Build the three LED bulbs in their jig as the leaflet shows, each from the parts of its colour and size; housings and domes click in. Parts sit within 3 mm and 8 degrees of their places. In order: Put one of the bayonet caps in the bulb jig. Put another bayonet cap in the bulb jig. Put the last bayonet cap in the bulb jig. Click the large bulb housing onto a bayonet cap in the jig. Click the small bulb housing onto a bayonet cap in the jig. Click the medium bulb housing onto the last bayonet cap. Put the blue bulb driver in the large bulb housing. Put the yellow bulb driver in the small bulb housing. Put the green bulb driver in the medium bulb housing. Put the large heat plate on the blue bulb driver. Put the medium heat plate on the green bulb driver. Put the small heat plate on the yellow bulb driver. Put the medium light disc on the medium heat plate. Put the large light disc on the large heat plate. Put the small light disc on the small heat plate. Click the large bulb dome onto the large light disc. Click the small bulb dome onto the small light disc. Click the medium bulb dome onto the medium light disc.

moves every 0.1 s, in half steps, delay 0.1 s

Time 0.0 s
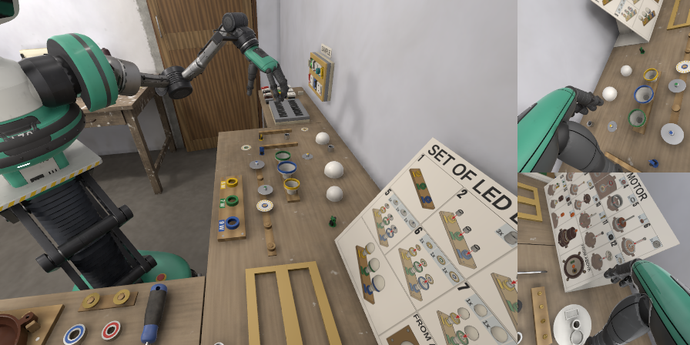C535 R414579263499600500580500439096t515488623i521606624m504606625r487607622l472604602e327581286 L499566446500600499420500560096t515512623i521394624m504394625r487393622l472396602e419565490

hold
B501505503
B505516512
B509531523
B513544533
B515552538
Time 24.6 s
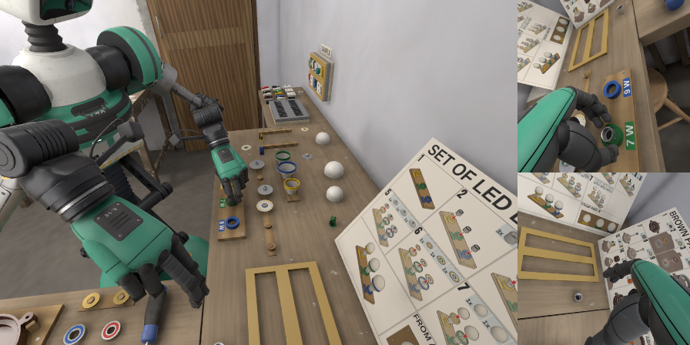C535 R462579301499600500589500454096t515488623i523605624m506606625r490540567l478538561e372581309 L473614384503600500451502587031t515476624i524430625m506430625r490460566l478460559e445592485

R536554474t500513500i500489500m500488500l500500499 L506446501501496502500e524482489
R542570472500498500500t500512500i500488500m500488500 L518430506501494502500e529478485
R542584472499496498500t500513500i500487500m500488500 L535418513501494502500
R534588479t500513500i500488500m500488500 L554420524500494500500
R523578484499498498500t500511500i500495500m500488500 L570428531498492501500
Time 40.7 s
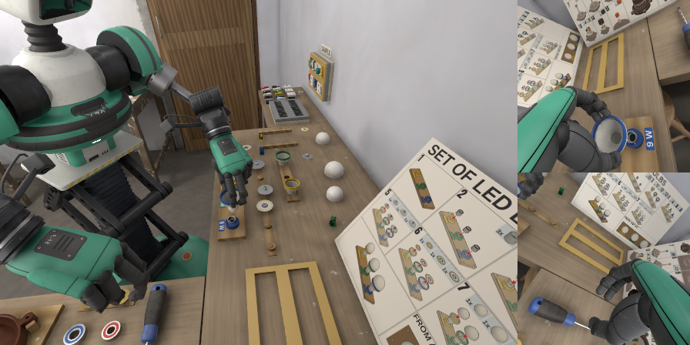C535 R443586300500600500600499499032t515523624i524571625m506570625r490540566l478539559e351585308 L476597364500600499449501586050t515486624i525422626m507420625r490457556l478458551e455587462

hold
L497502500
hold
hold
L500500500500500497500
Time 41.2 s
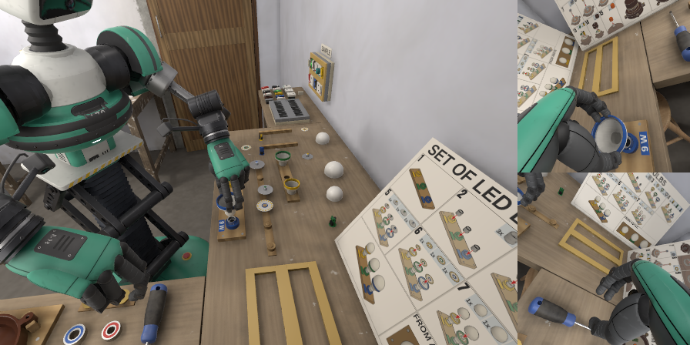C535 R443586300501600500600499499032t515523624i524571625m506570625r490540566l478539559e351585308 L475598363499600498451501587050t515486624i525422626m507420625r490457556l478458551e454588461

L499506498503500495500
L499508498505500493500
L499510498t506455485i496524494
L500510500
L500510500
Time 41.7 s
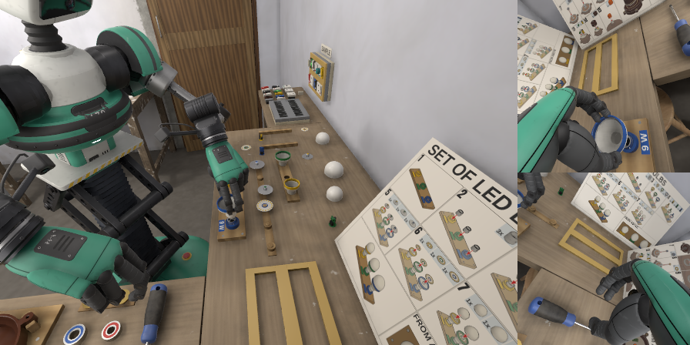C535 R443586300501600500600499499032t515523624i524571625m506570625r490540566l478539559e351585308 L475600362503600500451501587050t516486624i524422626m507420625r490457556l478458551e454588460

L500508500
L498508501
L498510501
L500510500
L500510500
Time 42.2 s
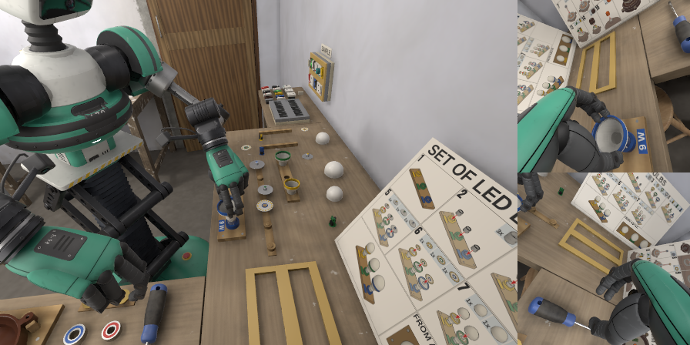C535 R443586300501600500600499499032t515523624i524571625m506570625r490540566l478539559e351585308 L475602362503600500451501587050t517486625i524422625m506421625r490457556l478458551e453589461

L500508500
L500506500t502455485
L501506502
L500500500
hold
